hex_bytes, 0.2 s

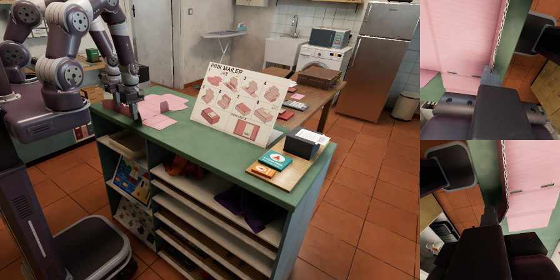R -328 500 1062, -1 100 -1, 63 1 78, 0. L -442 500 1195, 0 100 0, -61 1 -79, 3. Base. Camera 551, 2 50 87, 100 -4 0

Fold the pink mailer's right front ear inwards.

73C922824800800800FFF800800800800800800FFF800800800
